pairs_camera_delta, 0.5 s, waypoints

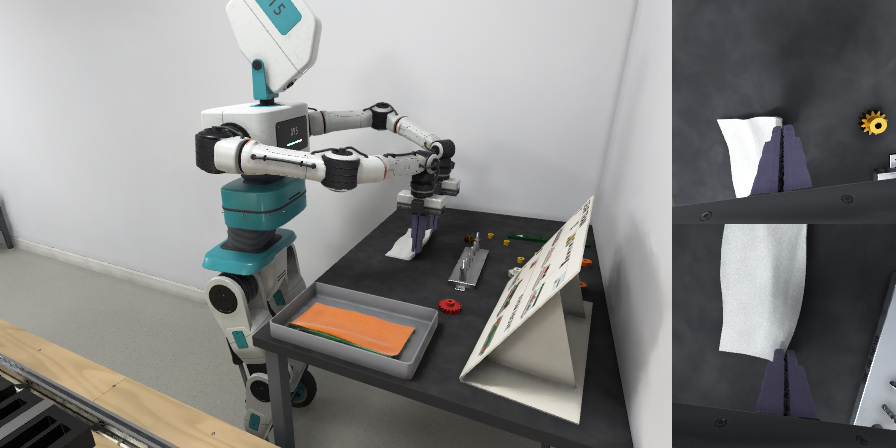R 242 70 1215, -1 93 37, 89 18 -43, 3. L 336 3 1390, -1 93 38, 89 18 -42, 2. Base. Camera 538, -3 -94 -35

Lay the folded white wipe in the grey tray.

R: position x=-66 y=-129 z=+48 rotation rx=-1.0 ry=+20.8 rz=+5.6 grip=+1 | L: position x=-3 y=-115 z=+0 rotation rx=-1.3 ry=+20.7 rz=+5.6 grip=-2 | base forward=+0 left=+0 turn_left=+0.0
